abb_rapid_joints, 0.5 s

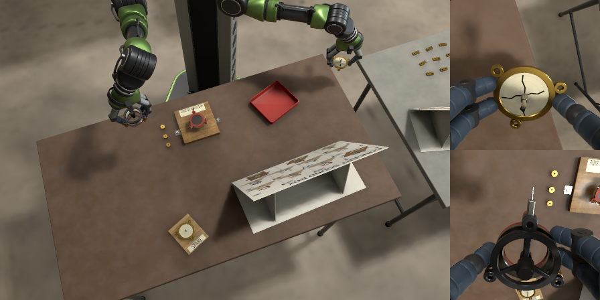R joints -30 21 94 -39 -99 -118, 560 -21 280, 0 0 -100, -71 70 0, 50, tips 0 -35 146, 12 32 147, -12 34 147. L joints 90 -14 108 -9 -55 -167, 64 587 124, -1 0 -100, -19 98 0, 51, tips 0 34 145, 12 -35 146, -12 -33 147. Torso joints 828. Base. Camera 1037 417 1341, -38 -12 -92, -27 96 -1
T_ROB_R: MoveAbsJ [-29.7,20.7,94.3,-38.5,-99.5,-117.7], vmax, fine, tool0;
T_ROB_R: g_MoveTo 50.5;
T_ROB_R: Set_thumb [0.0,-34.7,145.6];
T_ROB_R: Set_index [11.5,31.9,146.7];
T_ROB_R: Set_middle [-11.5,33.9,146.8];
T_ROB_L: MoveAbsJ [90.2,-13.5,108.4,-8.9,-55.4,-166.7], vmax, fine, tool0;
T_ROB_L: g_MoveTo 51.0;
T_ROB_L: Set_thumb [0.0,34.4,145.2];
T_ROB_L: Set_index [11.5,-34.7,146.4];
T_ROB_L: Set_middle [-11.5,-32.7,146.6];
Set_torso [828.3];
Set_base [0.0,0.0,0.0];

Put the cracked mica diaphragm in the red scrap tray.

T_ROB_R: MoveAbsJ [-29.4,20.6,94.5,-38.3,-99.4,-117.9], vmax, fine, tool0;
T_ROB_R: g_MoveTo 34.9;
T_ROB_R: Set_thumb [0.0,-26.1,144.2];
T_ROB_R: Set_index [11.5,24.3,145.4];
T_ROB_R: Set_middle [-11.5,25.2,145.5];
T_ROB_L: MoveAbsJ [90.2,-13.6,108.8,-8.8,-55.9,-166.8], vmax, fine, tool0;
T_ROB_L: g_MoveTo 36.5;
T_ROB_L: Set_thumb [0.0,26.6,143.8];
T_ROB_L: Set_index [11.5,-28.0,145.5];
T_ROB_L: Set_middle [-11.5,-27.6,145.9];
Set_base [54.2,-77.9,-0.1];
